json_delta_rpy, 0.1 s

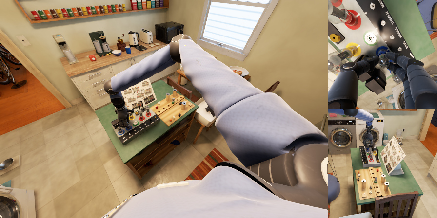R 711 127 968, -3 1 -100, -96 28 4, 14, tips 0 -18 175, 15 18 177, -15 20 177. Base. Head -17 49. Camera 149 -10 1724, 62 -20 -76, -29 -96 1

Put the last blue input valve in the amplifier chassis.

{"arm": {"position": {"x": -0.2, "y": -0.1, "z": -2.8}, "grip": 0.00}}
